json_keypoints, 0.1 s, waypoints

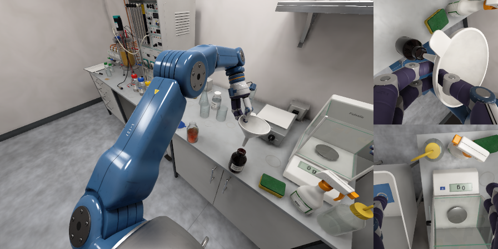R 662 -225 337, 1 0 -100, 0 100 0, 126, tips 0 -75 146, 12 74 147, -12 74 147. L 611 192 279, -24 -54 -81, -37 -72 59, 0, tips 0 6 145, 12 -10 146, -12 -7 146. Camera 138 58 645, 53 52 -67, 69 -72 -1
{"right": {"points": [660.8, -225.4, 456.5, 662.3, -298.3, 336.5, 662.2, -152.2, 336.6], "thumb": [0.0, -74.9, 145.6], "index": [11.5, 73.6, 146.7], "middle": [-11.5, 73.6, 146.7]}, "left": {"points": [639.3, 256.6, 376.1, 607.2, 184.7, 285.1, 614.5, 199.1, 273.3], "thumb": [0.0, 6.3, 144.7], "index": [11.5, -10.1, 145.7], "middle": [-11.5, -7.0, 146.1]}}

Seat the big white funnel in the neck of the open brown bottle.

{"right": {"points": [662.3, -224.9, 456.5, 663.1, -297.9, 336.4, 663.0, -151.8, 336.5]}, "left": {"points": [635.9, 255.5, 366.3, 600.3, 184.1, 276.2, 607.5, 198.4, 264.2], "thumb": [0.0, -6.2, 138.1], "index": [11.5, -1.7, 142.4], "middle": [-11.5, 3.8, 141.2]}}
